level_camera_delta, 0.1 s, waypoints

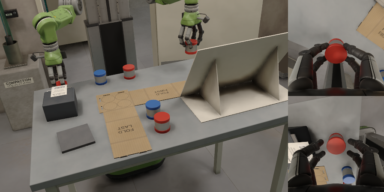R -412 569 1113, 0 100 0, -18 0 98, 62, tips 18 -39 147, 18 39 147, -18 39 147, -18 -39 147. L 179 495 1257, 0 100 0, -73 0 -69, 34, tips 19 25 146, 18 -25 146, -18 -26 146, -18 26 146. Base. Camera 635, -4 52 86, 100 8 0

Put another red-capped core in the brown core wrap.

R500518500499499500501t500500500i500500500m500500500r500500500 L500499500500500500485t499491497i501514496m501514496r501486496 B500500500
